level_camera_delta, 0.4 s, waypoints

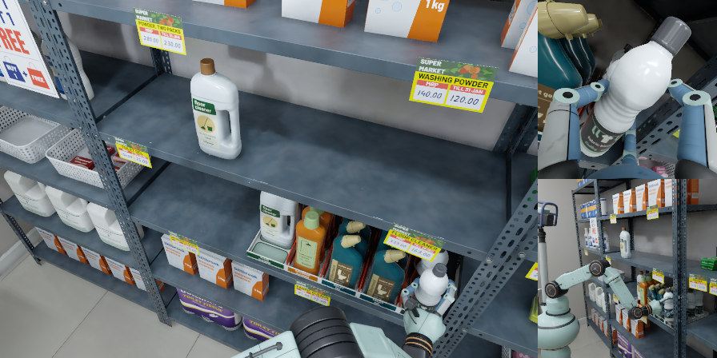R 422 901 533, 46 -2 89, 89 -4 -46, 76, tips 0 -35 147, 40 32 147, -41 32 148. Base. Camera 1071, 0 69 72, 100 0 0

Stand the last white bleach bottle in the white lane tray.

R502499504500500500485t500528490i491483499m511484499 B500500500
